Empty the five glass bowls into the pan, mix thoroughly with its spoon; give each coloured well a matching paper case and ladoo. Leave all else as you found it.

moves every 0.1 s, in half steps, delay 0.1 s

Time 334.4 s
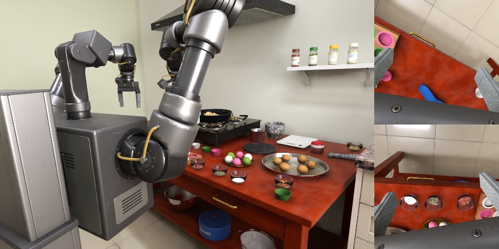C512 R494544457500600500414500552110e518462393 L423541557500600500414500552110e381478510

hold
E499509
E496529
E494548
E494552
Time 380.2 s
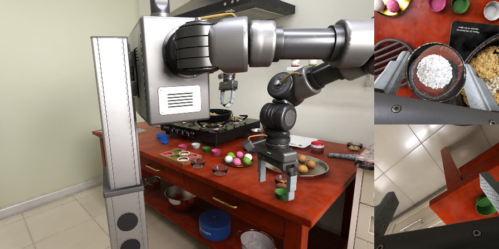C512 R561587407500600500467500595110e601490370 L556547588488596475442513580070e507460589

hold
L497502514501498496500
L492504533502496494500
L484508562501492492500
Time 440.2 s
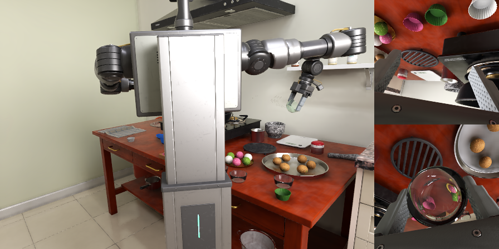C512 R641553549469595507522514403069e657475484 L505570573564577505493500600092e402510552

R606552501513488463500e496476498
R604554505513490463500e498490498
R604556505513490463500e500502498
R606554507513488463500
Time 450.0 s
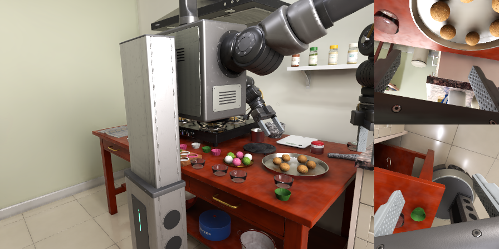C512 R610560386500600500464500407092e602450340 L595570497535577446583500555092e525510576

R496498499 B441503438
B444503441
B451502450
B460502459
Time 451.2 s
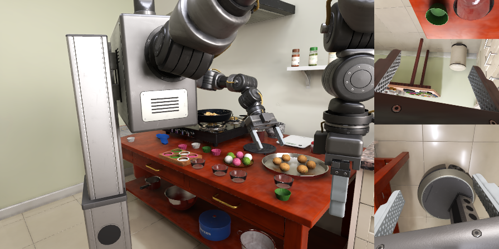C512 R565560345500600501443501418092e547450302 L576570456523577440594499535092e526510549

hold
hold
hold
hold
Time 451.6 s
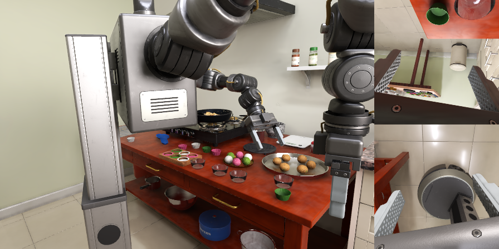C512 R566560345500600501443501418092e547450301 L576571456522577440594500535092e526510549

E505500
E526502
E557504
E583506
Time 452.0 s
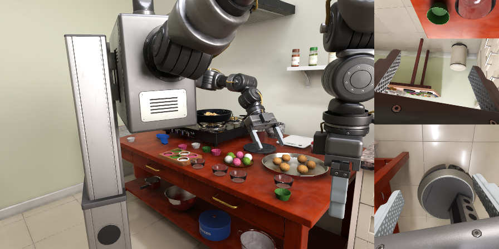C512 R566560345500600501443501418092e547450301 L576570456522577440594500535092e526510549

E590507
E574506
hold
hold
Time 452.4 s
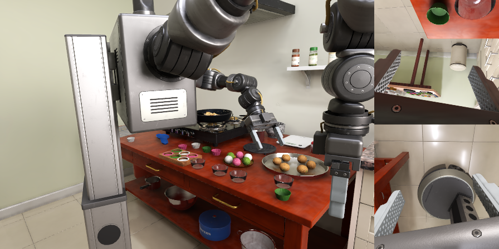C512 R566560345500600501443501418092e547450301 L576570456522577440594500535092e526510549

hold
hold
hold
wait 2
L494498514503500500460
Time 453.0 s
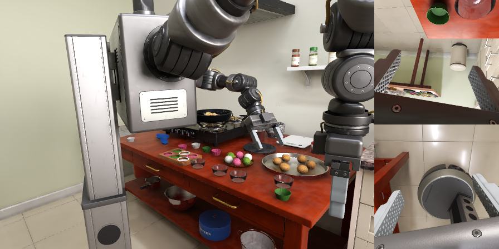C512 R566560345500600501443501418092e547450301 L576570456522577440594500535092e526510549

L489496532506502497460
L478494562510502496460
L469492587513502496470
L464490602517504495500
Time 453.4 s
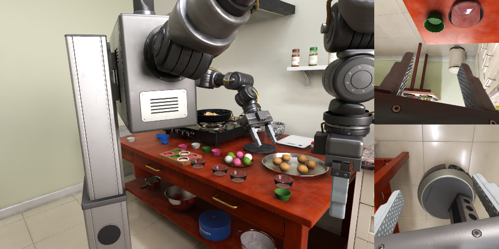C512 R566560345500600501443501418092e547450301 L572569468524580445594495533049e521507557

L461490605517504495500
L463490606517504495500e443462559
L463490609519504494500e437460559
L463488609519504494500e435464553
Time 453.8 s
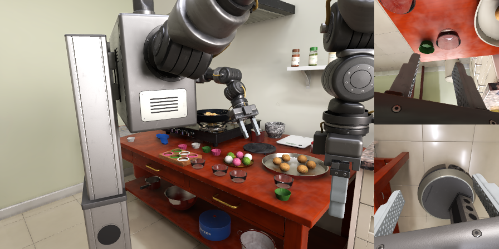C512 R566560345500600501443501418092e547450301 L564567490526585455595487530044e509499570

L460490609519504496500e432468550
L461488608519504496500
L461490608519504494500
L463488609519504494500
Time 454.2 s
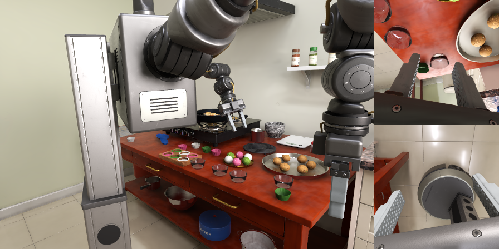C512 R566560345500600501443501418092e547450301 L556565513529589466595479525044e493493580

L463490606517504495500
L464488608519504496500
L464488608519504494500e424478527
L464488611519504494500
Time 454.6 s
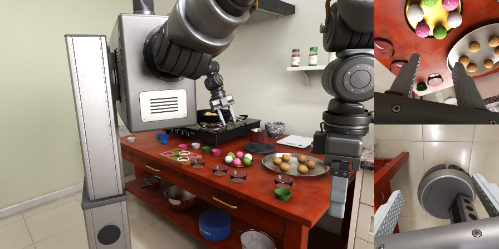C512 R566560345500600501443501418092e547450301 L548562536532592477594472519044e476489586

L463490606519504494500
L463488606519502494500
L463488609520502495500
L463488609519504496500
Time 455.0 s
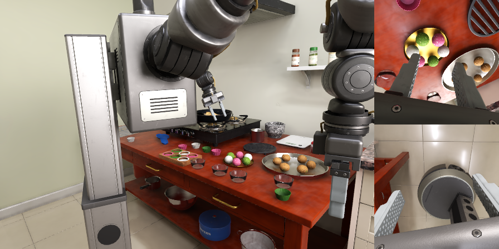C512 R566560345500600501443501418092e547450301 L540560559535593488593466512044e460488589

L464488608517504495500
L464486608519502494500
L464486608519502494500
L464486608519504494500
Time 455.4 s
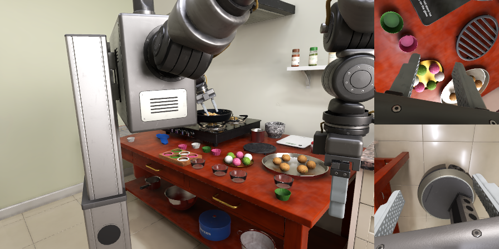C512 R566560345500600501443501418092e547450301 L532557582539592499592461505044e445488590

L464488608519504494500
L464488608519504494500
L464486608519502494500
L463486606520502495500
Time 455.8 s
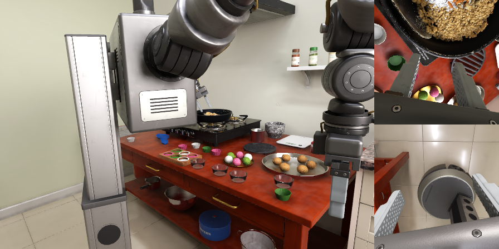C512 R566560345500600501443501418092e547450301 L525554605543590510590457497044e435488588

L463486606520504495500
L463486609519504494500
L464486608519502494500
L464486608519502494500
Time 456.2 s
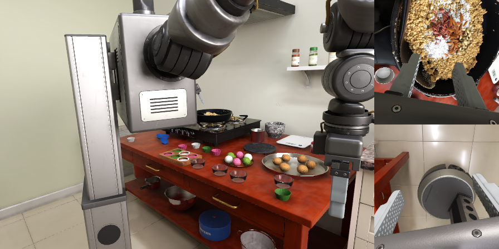C512 R566560345500600501443501418092e547450301 L517551627547586520588454489044e429488587

L463486606519504494500
L464486602519504494500
L469486595517502495500
L478488573513502496500
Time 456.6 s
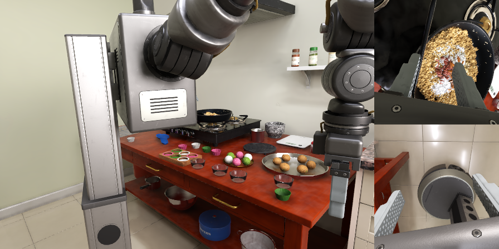C512 R565560345500600501443501418092e547450301 L509549649551581529586452481044e428488587

L486492546509500497500
L494496520
L497498506503500500500
hold
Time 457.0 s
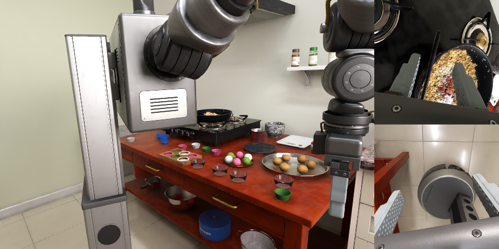C512 R566560345500600501443501418092e547450301 L507547655552579532585452478044e429488587

hold
hold
L506508503
L510518507
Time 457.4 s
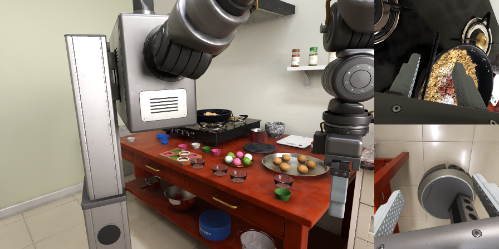C512 R566560345500600501443501418092e547450301 L507548655552579532585452478044e429489587

L518532510
L524540516
L526540516
L522536515
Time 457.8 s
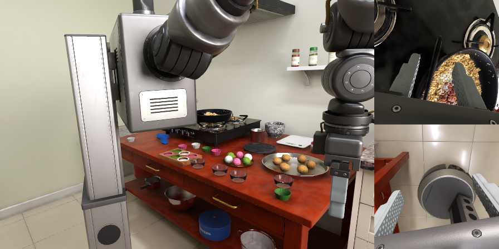C512 R566560345500600501443501418092e547450301 L512556658552579532585452478044e436491588

L518526510
L512518507
hold
L501504501
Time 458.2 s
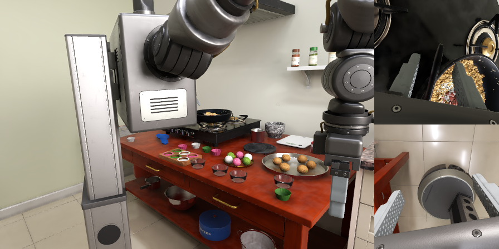C512 R566560345500600501443501418092e547450301 L515560660552579532585452478044e441492589

hold
L500500500500498500460
L500498500500498500460
L499498499500500500460
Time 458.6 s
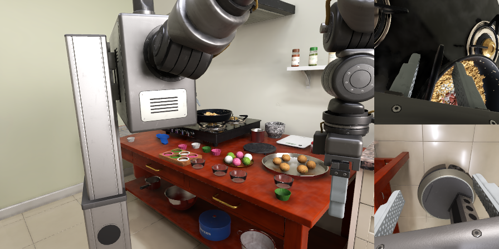C512 R566560345500600501443501418092e547450301 L515560660552579533585452479041e441492589

L499498499500500500460
L500500500
hold
hold
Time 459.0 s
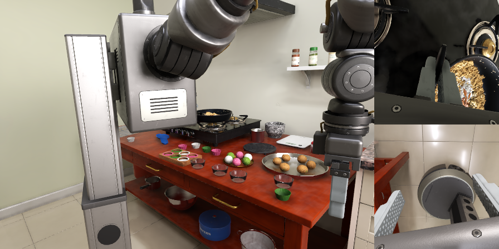C512 R566560345500600501443501418092e547450301 L514560660552579533585452479005e441492589

hold
L500492500
L500482503
L500464506
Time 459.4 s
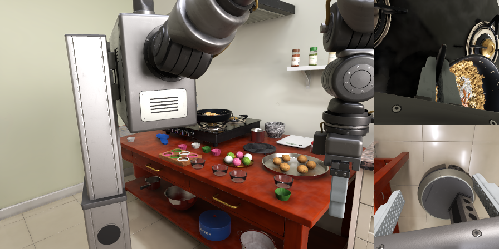C512 R566560345500600501443501418092e547450301 L515558660552579533585453479005e441492589

L500444511
L500440511
L500452508
L501472504
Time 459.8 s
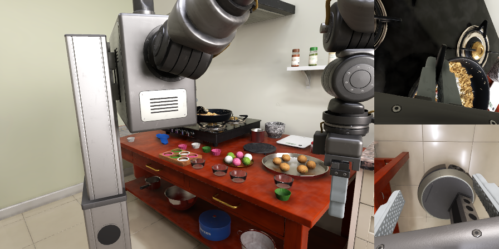C512 R566560345500600501443501418092e547450301 L514548662552579533585452479005e442489589

hold
L501498501
hold
hold
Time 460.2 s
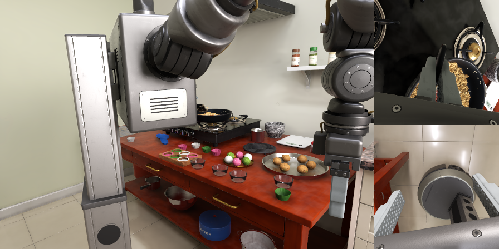C512 R566560345500600501443501418092e547450301 L515546663552579533585453479005e443488589

hold
hold
hold
hold
